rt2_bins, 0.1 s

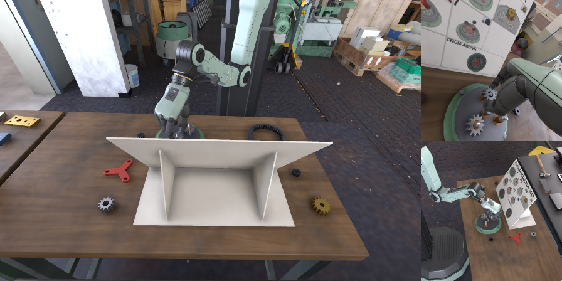R 507 -234 66, 0 0 -100, 91 -42 0, 19, tips 19 29 148, 20 81 150, 8 54 76, -14 52 68. Base. Camera 1006 -88 511, -74 -5 -68, -9 99 4

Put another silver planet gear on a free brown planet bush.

0 128 128 124 128 128 128 247 128 128 128 128 128 128 128 128 128 128 128 128 128 128 128
